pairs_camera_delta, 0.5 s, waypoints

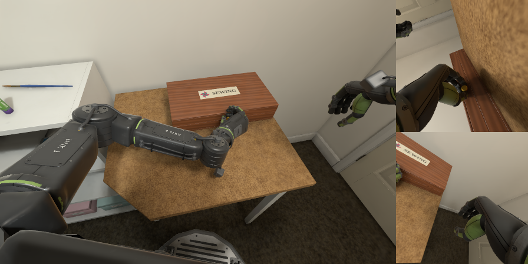R 380 -43 465, 0 61 79, 6 -79 61, 30, tips 15 24 125, 21 69 125, 4 69 125, -12 70 122, -28 71 109. L 108 -51 616, -18 -49 85, -98 16 -11, 5, tips 13 -34 124, 22 -61 127, 4 -47 122, -13 -48 122, -27 -51 109. Base. Head 9 52. Camera 515, 0 -62 -78

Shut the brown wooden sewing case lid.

R: position x=+0 y=+0 z=+0 thumb thumb_x=+0 thumb_y=+0 thumb_z=+0 index index_x=+0 index_y=+0 index_z=+0 middle middle_x=+0 middle_y=+0 middle_z=+0 ring ring_x=+0 ring_y=+0 ring_z=+0 little little_x=+0 little_y=+0 little_z=+0 | L: position x=+0 y=+0 z=+0 rotation rx=-0.3 ry=+0.2 rz=-0.3 grip=+46 thumb thumb_x=+2 thumb_y=+19 thumb_z=+0 index index_x=-1 index_y=-15 index_z=-2 middle middle_x=+0 middle_y=-38 middle_z=+2 ring ring_x=+0 ring_y=-26 ring_z=+0 little little_x=+0 little_y=-24 little_z=+0 | base forward=+0 left=+0 turn_left=+0.0
